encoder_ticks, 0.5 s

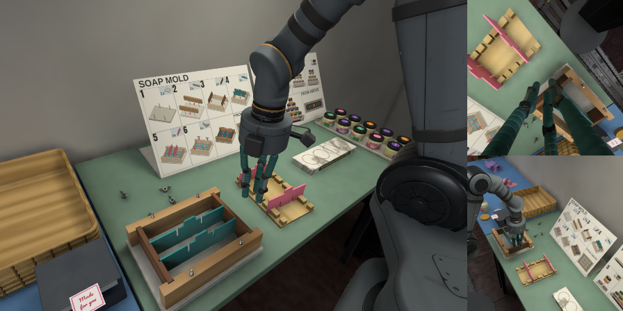R joints 60 -60 16 130 -10 40 -90, 412 -137 123, 0 1 -100, -98 20 0, 24. Torso joints 728. Base. Camera 163 255 539, 52 -64 -57, -74 -67 8
2732,1371,2231,3524,1939,2498,1025,24,728,0,0,2048

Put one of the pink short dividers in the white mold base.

2885,1428,2293,3435,1925,2531,827,24,728,0,0,2048
